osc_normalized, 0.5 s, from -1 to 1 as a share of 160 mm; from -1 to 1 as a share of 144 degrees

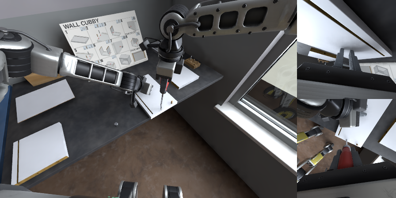R 436 -24 969, 2 2 -100, 98 -21 1, 27. L 552 56 833, 61 -25 -75, 38 92 0, 17. Base. Head 5 50. Camera 113 7 1278, 64 5 -77, 9 -100 0

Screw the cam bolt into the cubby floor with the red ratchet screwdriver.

[-0.003, -0.001, -0.007, 0.002, 0.001, -0.438, 0.70, 0.000, 0.000, 0.000, 0.000, 0.000, 0.000, 0.70, 0.000, 0.000, 0.000, 0.000, 0.000]
